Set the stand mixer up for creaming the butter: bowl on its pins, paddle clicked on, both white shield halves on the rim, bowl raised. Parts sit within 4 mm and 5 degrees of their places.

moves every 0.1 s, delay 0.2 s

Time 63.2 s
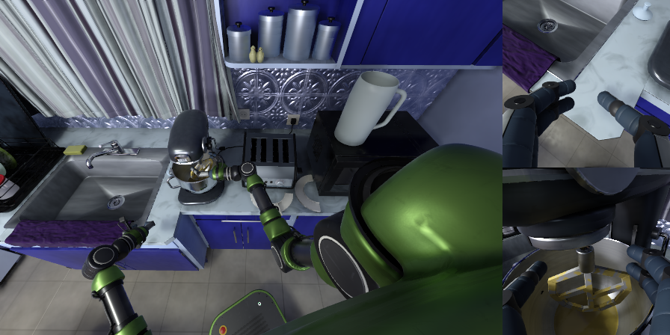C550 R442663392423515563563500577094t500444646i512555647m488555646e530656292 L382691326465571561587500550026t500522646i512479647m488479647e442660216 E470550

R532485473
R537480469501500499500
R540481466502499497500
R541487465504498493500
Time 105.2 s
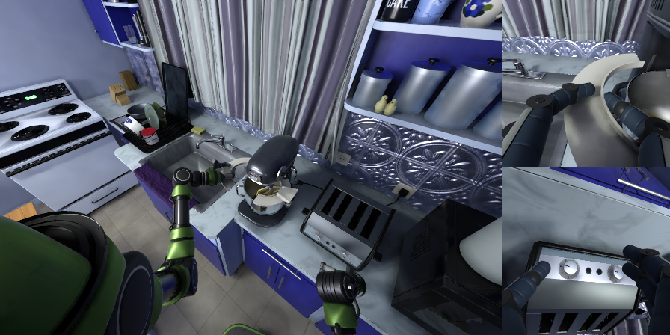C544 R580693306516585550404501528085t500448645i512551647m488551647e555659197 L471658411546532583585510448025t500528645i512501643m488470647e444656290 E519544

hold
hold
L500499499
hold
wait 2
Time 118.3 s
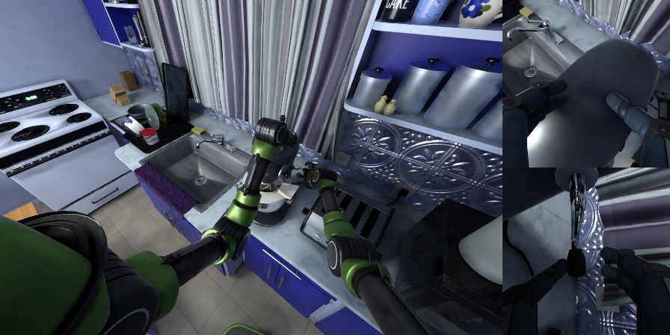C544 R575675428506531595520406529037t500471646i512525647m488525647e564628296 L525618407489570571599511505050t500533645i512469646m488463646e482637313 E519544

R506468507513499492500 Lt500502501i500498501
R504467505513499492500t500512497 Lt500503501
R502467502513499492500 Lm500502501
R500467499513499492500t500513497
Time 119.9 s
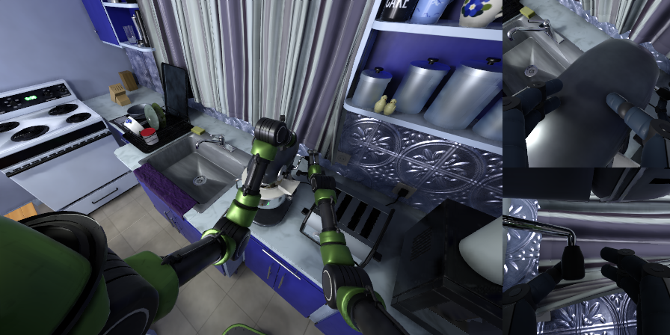C544 R572650424504490599493401490032t500475645i512525647m488525647e560642281 L524618406489570570599511505052t500532644i512465647m488461646e482637312 E519544

hold
Rt500515496
hold
Rt500511496i500504500m500504500 Lt500504501
Rt500502498i500512500m500512500 Lt500507501i500497500m500501501
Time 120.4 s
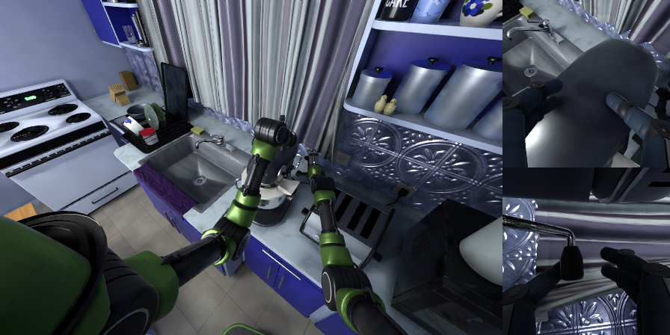C544 R571650424504488599491401489034t500474646i512525647m488525647e559642280 L524618405489570571599511505053t500532644i512465647m488461646e481637312 E519544

Rt500491499i500520500m500520500 Lt500513501i500491500m500495501
Rt500486499i500519500m500519500 Lt500516501i500488500m500492501
Rt500487499m500513499 Lt500514501m500490501
Rt500489499i500506499 Lt500509501m500493501
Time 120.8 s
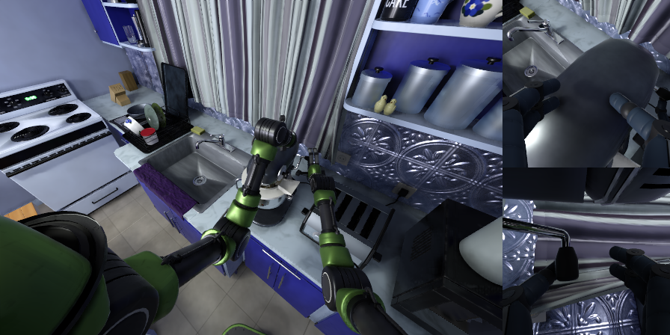C544 R571649424504487599491401488057t500465645i512539647m488539647e559642280 L524618406489570571599511505063t500539645i512459647m488460646e481638312 E519544

Rt500492500 Lt500505500m500495500
Rm500501500 Lt500502500
Rt500498501 Li500501500m500499500
Lt500493501i500504500m500505500
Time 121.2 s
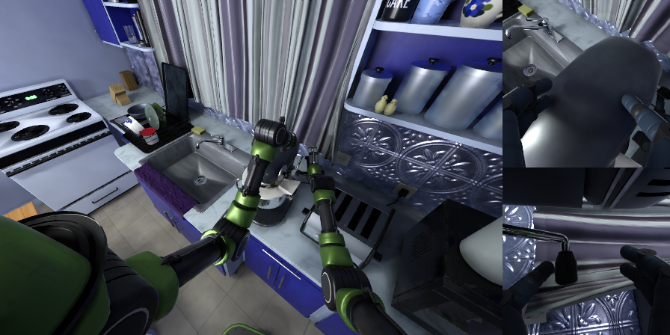C544 R571649424504488599492401488079t500452645i512548647m488548646e560642280 L524619406490570570599510505084t500553645i512453647m488450647e482638312 E519544

Li500505500
hold
Lt500493500m500506500
R500500499 Lt500492500m500507500
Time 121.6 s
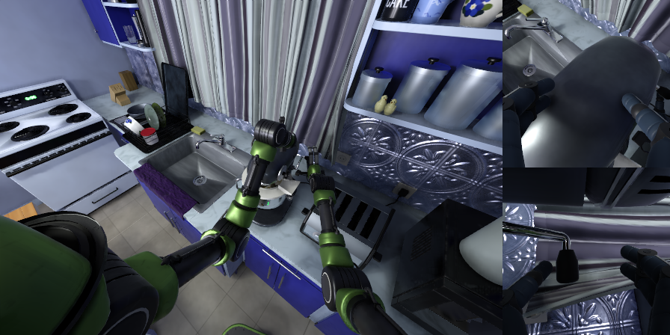C544 R571649424504488599492401489080t500451645i512548646m488548647e559642280 L524619406490571570599510505082t500552646i512456647m488450647e481638312 E519544

Lt500491500i500501500m500508500
R502500498 L498502500t500490500i500502500m500509500
R504500497 Lt500492500i500501500m500507500
R509499493 L497501500t500494500i500498500m500505500
R516497488 L497500500t500496500i500497500m500503500
R526493479 L497497500t500497500i500497500m500502500
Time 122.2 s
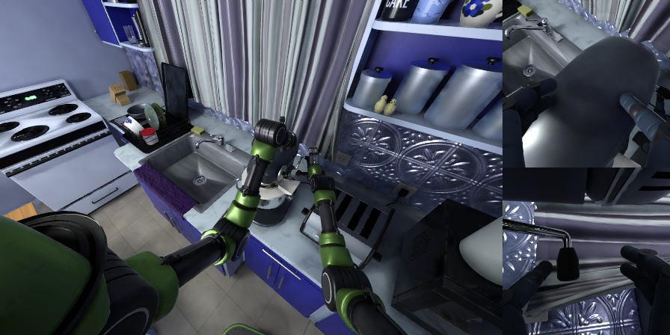C544 R571649423504488599492401489080t500451645i512548646m488548647e560642280 L524619406490570570599510504077t500549645i512458647m488452646e481638312 E519544

R535488470 L498493500i500497500
R539484461 L498486499t500498501
R537481456 L499480499m500500501
R531481455 L500473498t500502500i500498500m500498500
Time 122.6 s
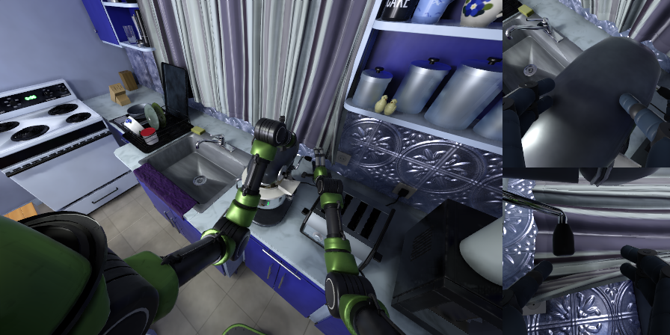C544 R578648418504489599492401489080t500451645i512548646m488548647e562645275 L524619406489571570599511505077t500548645i512455647m488453646e482637312 E519544

R524481456 L500470498i500498500
R518483457 L500466499m500499500
R514484458 L500464500
R512484458 L499461500
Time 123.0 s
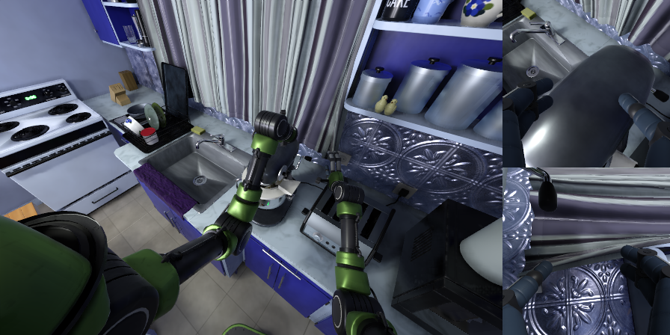C544 R589642405504489599492401489080t500451645i512548646m488548647e565651266 L524612406489571570599511505079t500549645i512453647m488452647e483634315 E519544

R511484458 L499459500
R510483457 L499458499
R510484457 L499459498
R509485459 L499464498
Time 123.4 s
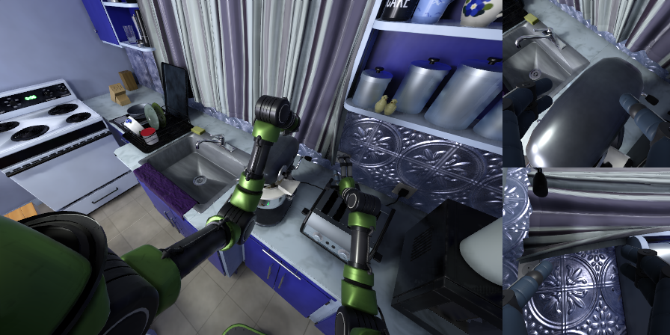C544 R594638392504489599492401489080t500451645i512548646m488548647e565655257 L524601406489571570599511505080t500549645i512453647m488452647e486627320 E519544

R508486463 L499470497
R506489471 L499477498
R504492479 L499484498
R502494488
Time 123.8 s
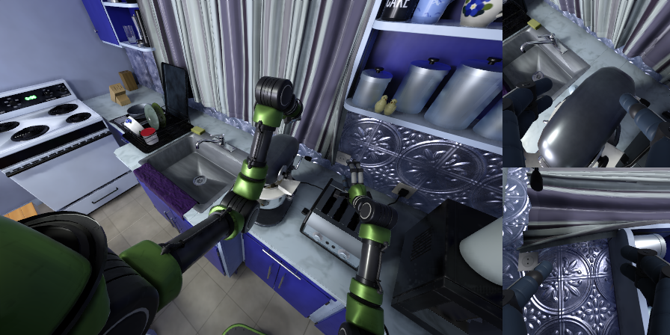C544 R597633380504488599492401489080t500451645i512548646m488548647e565658249 L524589406489571570599511505080t500549645i512453647m488452647e489620325 E519544

hold
hold
hold
hold
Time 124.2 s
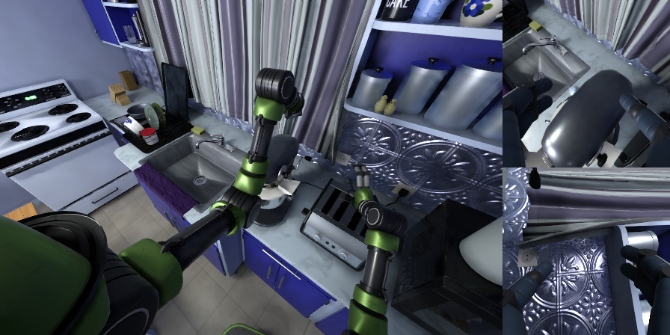C544 R598631375504488599492401489080t500451645i512548646m488548647e564659246 L524585406489571570599511505080t500549645i512453647m488452647e490617327 E519544

hold
R499499498 L498499498
R498499498
hold
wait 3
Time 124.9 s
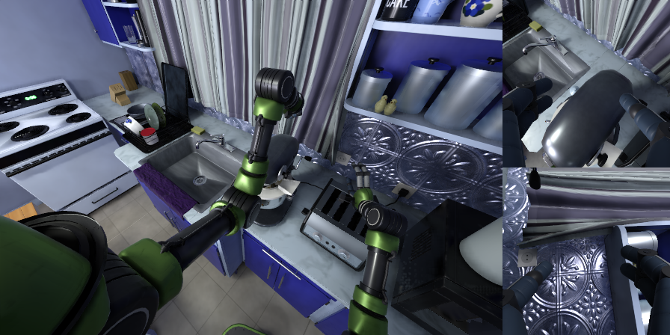C544 R598631375504488599492401489080t500451645i512548646m488548647e564659246 L524585406489571570599511505080t500549645i512453647m488452647e490617327 E519544

hold
hold
hold
hold
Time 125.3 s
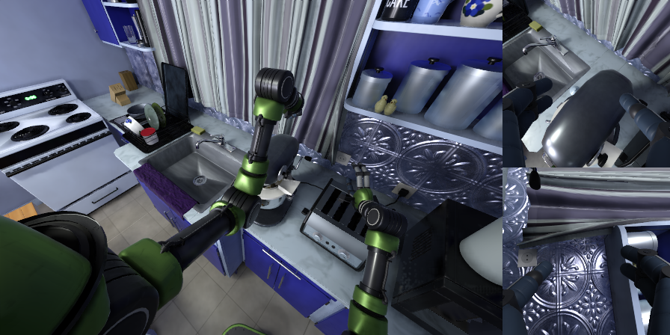C544 R598631375504488599492401489080t500451645i512548646m488548647e564659246 L524585406489571570599511505080t500549645i512453647m488452647e490617327 E519544

hold
hold
hold
hold
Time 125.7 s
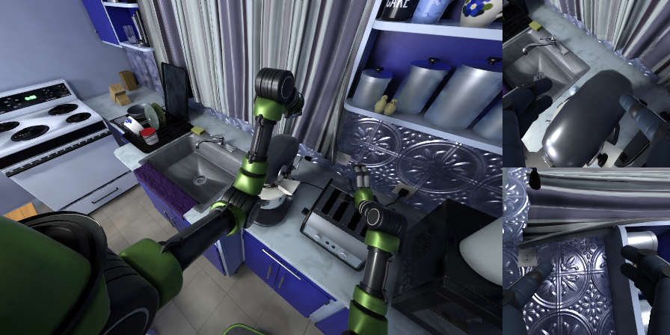C544 R598631375504488599492401489080t500451645i512548646m488548647e564659246 L524585406489571570599511505080t500549645i512453647m488452647e490617327 E519544

done
